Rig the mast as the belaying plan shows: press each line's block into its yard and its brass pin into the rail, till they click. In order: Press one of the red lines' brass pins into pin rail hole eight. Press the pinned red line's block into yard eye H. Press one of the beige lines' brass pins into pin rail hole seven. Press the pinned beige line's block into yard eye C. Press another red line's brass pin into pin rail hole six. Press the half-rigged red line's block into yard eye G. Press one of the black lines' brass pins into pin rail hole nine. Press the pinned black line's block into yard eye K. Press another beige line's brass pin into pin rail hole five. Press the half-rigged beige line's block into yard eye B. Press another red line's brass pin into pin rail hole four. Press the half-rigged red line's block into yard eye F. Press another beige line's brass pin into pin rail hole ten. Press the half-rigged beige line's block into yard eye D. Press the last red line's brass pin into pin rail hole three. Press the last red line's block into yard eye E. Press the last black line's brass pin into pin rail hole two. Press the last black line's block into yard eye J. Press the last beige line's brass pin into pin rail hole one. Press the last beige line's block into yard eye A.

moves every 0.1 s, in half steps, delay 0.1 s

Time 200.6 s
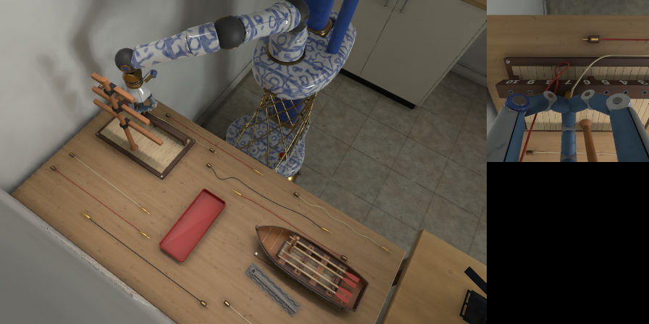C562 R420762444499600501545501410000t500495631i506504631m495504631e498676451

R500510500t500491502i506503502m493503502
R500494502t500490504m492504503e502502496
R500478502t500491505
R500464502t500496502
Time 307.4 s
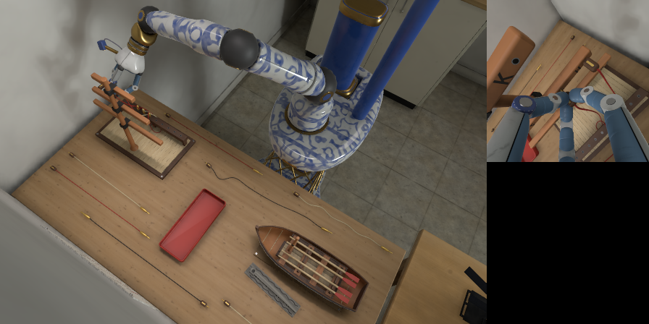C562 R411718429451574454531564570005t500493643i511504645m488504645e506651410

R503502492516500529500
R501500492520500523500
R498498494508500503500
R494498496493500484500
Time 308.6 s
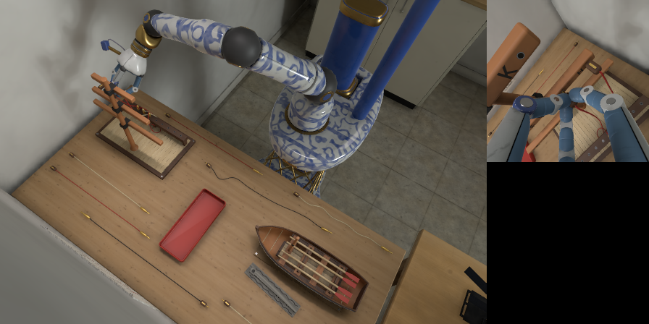C562 R411718428444568454523567571003t500496642i512504645m488504644e507649410

hold
hold
Rt500502499i481495489
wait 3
R497502490513502509500t500504498i478494486m521493487
R499502488521502515500t500505497i476493485m523492486e521490460
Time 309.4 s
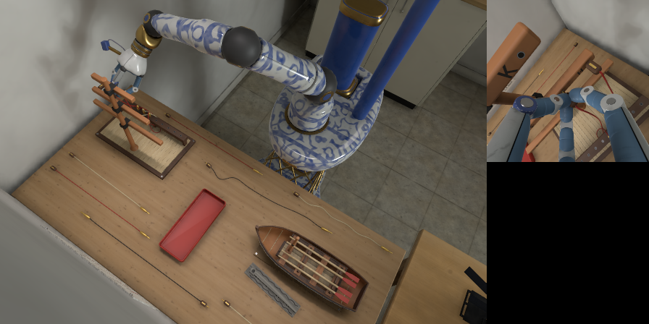C562 R411718428443568454522566571003t500496642i512504645m488504644e508649408

R497502490508500503500m523491485
R492504497487498487500m524492485
R490504501475498480500
R490506499475498482500t500504498i475492485
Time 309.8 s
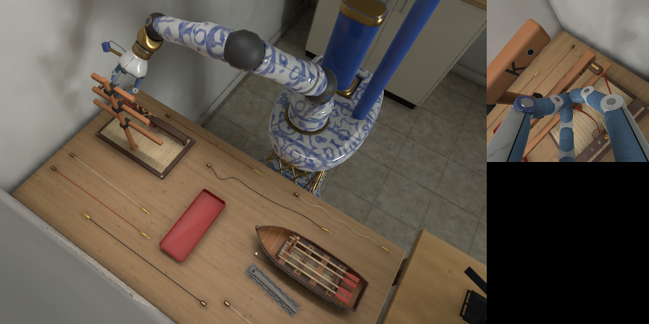C562 R411717428444569455523566572003t500497641i511504645m488504644e507650410

R494504494494498496500i475493484
R495504490511500511500m524493485
R497502488513500513500
R495504490506500506500t500503499
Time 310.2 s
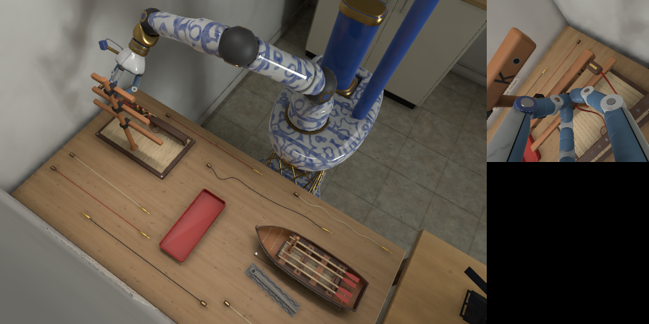C562 R411717428444568453523567570003t500497641i511505645m488505644e507650410

Ri475493485
R495504492
Ri475493484
hold
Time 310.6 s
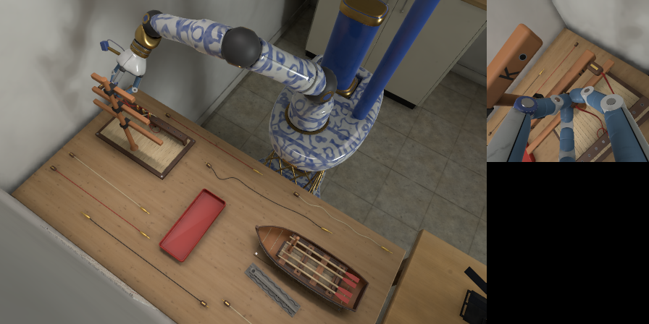C562 R411717428444568454523567571003t500497641i511505645m489505644e507649409

R495504492502500500500i473492482m526491483
R496502494506502498500t500504498i472492480m527491481
R498502496510504493500
R500502498i472492481m527491482
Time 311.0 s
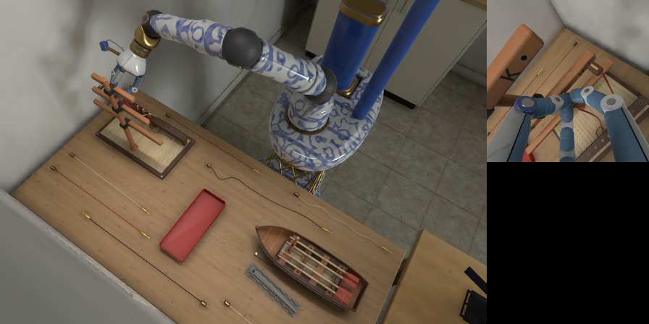C562 R411717428445571457525564573003t500497641i511505645m489505644e508649408

R500502500504502498500t500503499i478494487m520492488
Rt500501500i492498497m508498497
R500502500t500500499i500501500m500501500
Rt500499500i501501500m500501500
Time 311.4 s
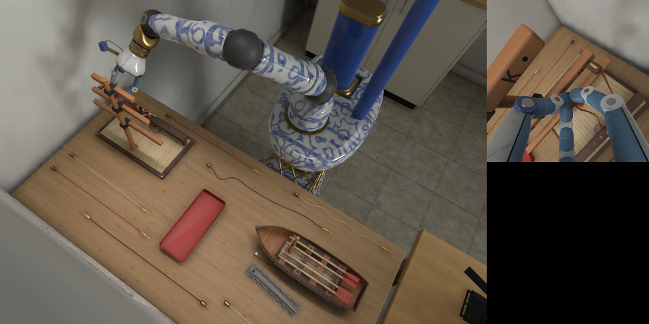C562 R411717428445572458526562574005t500496642i512505645m487505645e508649407

R500502500t500498499i501501499m499501499
Rt500497500i501501499m499501499
Rt500496500i502502499m498502499
Ri502502500m498502500
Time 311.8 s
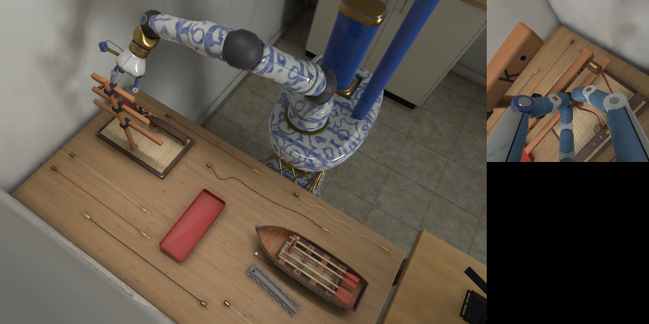C562 R411718428445572458526562574011t500493641i515507644m485507644e508649407

hold
Rt500493503i501501501m499501501
Rt500491504i501502502m499502502
R504500506t500491504
R509500511i501501501
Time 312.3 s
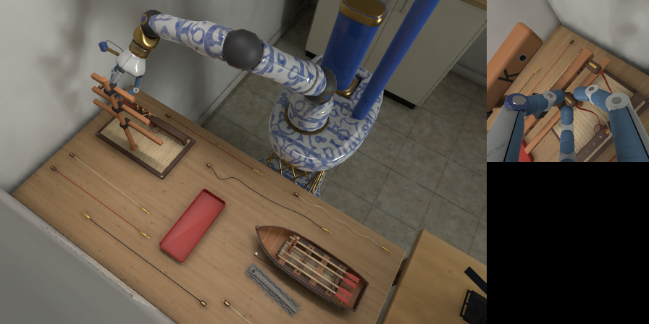C562 R411718428445572458526562574020t500483645i516509646m483509646e508649407

R513500521498500500500t500497501i501501500
R518500527492498503500m500501500
R516504529478498507500e488502533
R514506527467498512500
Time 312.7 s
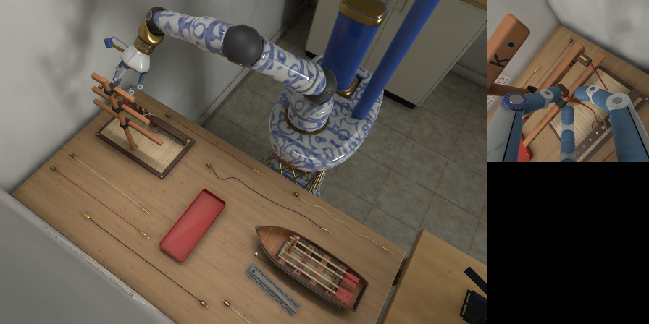C562 R415718433444568453524568569023t500481646i517510646m483510646e508648412

R510510523455496515500m499500500
R509512519447494518500
R509512519443494518500
R507512520443492518500t500502500i498499500m502499500
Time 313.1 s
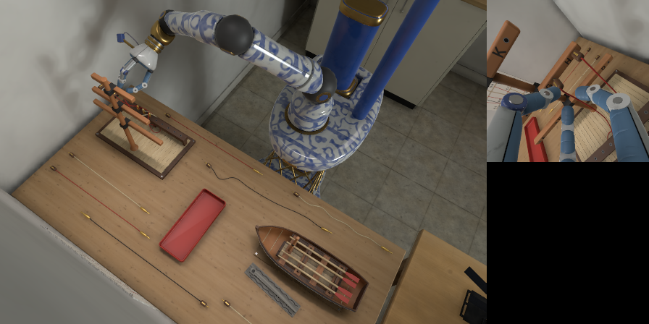C562 R416720437439541432513590541024t500481646i517510646m483510646e501653426

R505510514445490516500t500504500i496498500m504498500e463566575
R503510508449488513500m504498500
R500508502457490511500t500504500i496498500m504498500e480554559
R498504500468492508500t500504500i496498500m504498500e491534551
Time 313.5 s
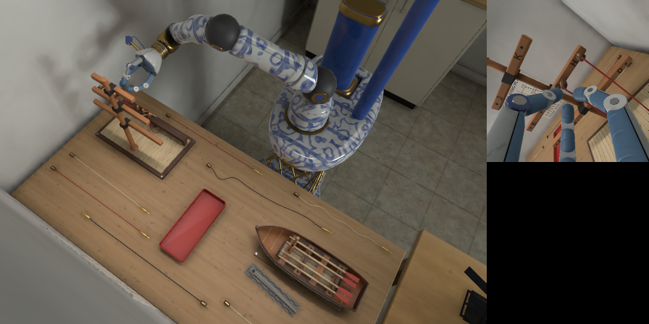C562 R417721438442507419502600507015t500485646i514508646m486508647e495666440

Rt500504500i496498500m504498500
R500500498t500504500i496497500m504498500
R500500498500500500500t500504500i496497500m504497500
Rt500504500i496497500m504497500
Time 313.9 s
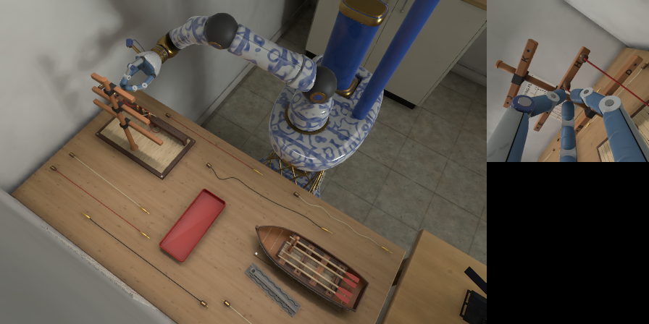C562 R417721438444501417501600500005t500490646i509505647m491505647e495668444

Rt500504500i495498500m505497500
R500498498t500504501i495498500
R495498490t500504498i494497497m506497497
R491500483500498500500t500505497i493496496m507496496
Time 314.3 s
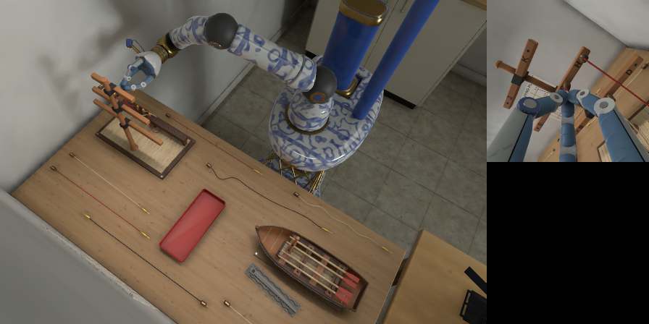C562 R416720437444501417501600500000t500492648i507504648m493504648e495668444

R488500477498498498500t500505497m507496496
R486500477t500505498
R486498477
R487500479
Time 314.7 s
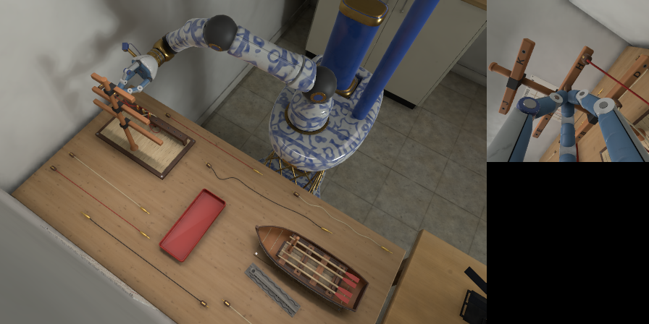C562 R414721432444501417502600500000t500493647i506504647m494504647e494668442

R487500479t500517490i479488485m522487485
R482500473t500529480i466480468m534480468
R482498471t500535472i460478456m540478456
R484500473
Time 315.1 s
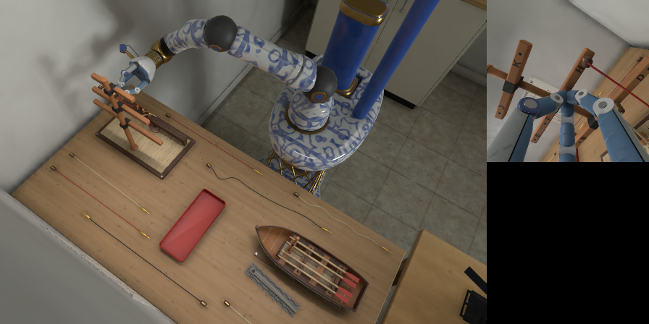C562 R412721431444501417502600500000t500493647i505502646m495502646e494668441

R484500473
hold
hold
hold
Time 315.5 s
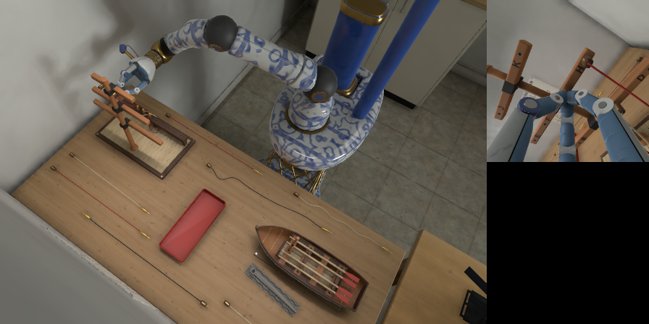C562 R412721431444501417502600500000t500493647i505502646m495502646e494668441

hold
hold
hold
hold
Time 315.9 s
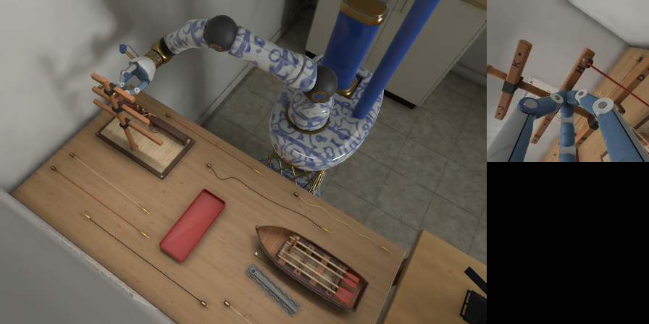C562 R412721431444501417502600500000t500493647i505502646m495502646e494668441

hold
hold
hold
Rm539479457
